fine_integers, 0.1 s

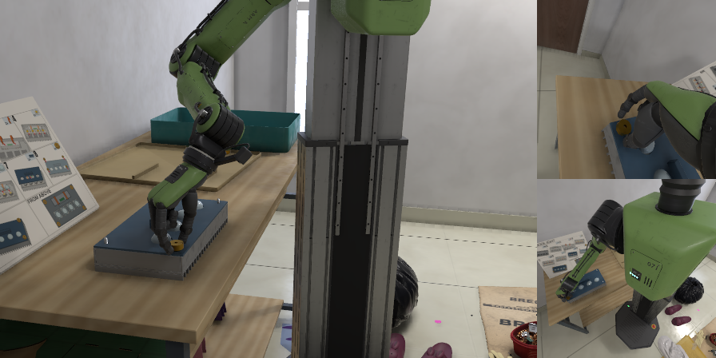R 314 -441 67, 0 0 -100, 46 -89 0, 13, tips 1 27 124, 29 66 125, 6 45 69, -10 42 62. Base. Camera 1254 -411 461, -95 14 -28, 14 99 2
31411,-44106,6699,-30479,-7450,-64,1273,119,2745,12448,2872,6559,12531,636,4477,6913,-1000,4207,6176,0,0,0

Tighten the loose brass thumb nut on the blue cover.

31410,-44092,6697,-30495,-7448,-69,92,159,3698,12396,2887,5710,12430,635,4473,6829,-999,4206,6185,0,0,4
